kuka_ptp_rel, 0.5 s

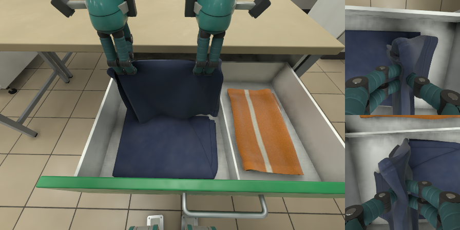R joints 77 37 -77 92 77 -81 -108, 442 -66 218, 0 0 -100, -100 1 0, 5, tips 0 -12 145, 12 10 145, -12 9 146. L joints 82 43 -86 96 -98 72 70, 443 102 219, 1 0 -100, 100 -1 1, 2, tips 0 12 145, 12 -8 146, -12 -8 146. Torso joints 487. Base. Head 0 57. Camera 178 0 421, 54 0 -84, 0 -100 0

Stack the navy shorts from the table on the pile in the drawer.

R: PTP_REL {A1 -2.14, A2 0.84, A3 -1.23, A4 6.27, A5 -2.48, A6 0.31, A7 5.33}
R: GRIP(0.4)
L: PTP_REL {A1 -0.99, A2 1.30, A3 -2.15, A4 6.23, A5 -2.30, A6 -1.44, A7 5.33}
L: GRIP(0.0)
